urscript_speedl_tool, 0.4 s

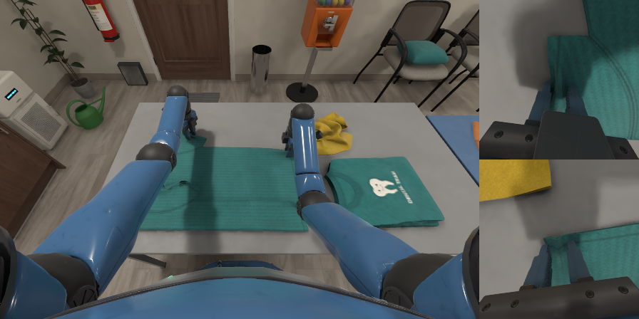R 219 694 511, 0 100 1, 1 1 -100, 26. L -232 694 611, 0 100 0, -51 0 -86, 27. Base. Head 0 56. Camera 1488, 0 83 56, 100 0 0

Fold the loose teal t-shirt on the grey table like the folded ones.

speedl(in_tool([0.000, 0.012, 0.000, -0.02, 0.00, 0.00]), a=5) # right
rq_move(210) # right
speedl(in_tool([0.000, 0.012, 0.000, -0.01, 0.01, 0.00]), a=5) # left
rq_move(212) # left
set_base([0.000, 0.000, 0.000])
set_head([0.00, 0.00])
